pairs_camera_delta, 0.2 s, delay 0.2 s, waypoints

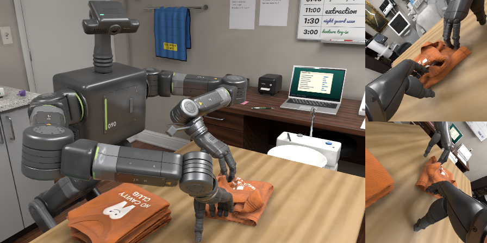R 63 257 832, 1 95 32, 44 -30 85, 96, tips 15 -12 123, 21 98 126, 4 106 125, -12 107 122, -28 103 103. L 102 171 1017, 10 95 28, -82 -8 56, 55, tips 14 -15 128, 23 -84 129, 4 -85 128, -14 -86 126, -32 -87 110. Base. Camera 543, -2 -94 -34

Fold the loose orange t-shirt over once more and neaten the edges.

R: position x=-2 y=+6 z=+1 rotation rx=-0.8 ry=+0.3 rz=+0.6 thumb thumb_x=+0 thumb_y=+0 thumb_z=+0 index index_x=+0 index_y=-4 index_z=+1 middle middle_x=+1 middle_y=+0 middle_z=+0 ring ring_x=+0 ring_y=+0 ring_z=+0 little little_x=-1 little_y=+2 little_z=-1 | L: position x=+0 y=-6 z=-3 rotation rx=-0.1 ry=+0.0 rz=-0.1 grip=+41 thumb thumb_x=+1 thumb_y=+25 thumb_z=-4 index index_x=-2 index_y=-19 index_z=-4 middle middle_x=+1 middle_y=-18 middle_z=-3 ring ring_x=+2 ring_y=-15 ring_z=-4 little little_x=+4 little_y=-14 little_z=-6 | base forward=+0 left=+1 turn_left=+0.0
